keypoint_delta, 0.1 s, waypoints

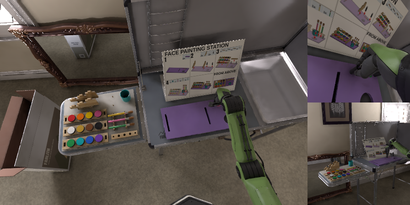R 319 836 378, 0 100 0, 20 0 98, 6, tips 13 32 125, 17 59 125, 6 45 69, -10 42 61. Base. Camera 1691, -2 91 41, 100 2 0

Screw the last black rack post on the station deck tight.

R500500500502501504500501495t503500499i498502500m500500499r500500499 B500500500
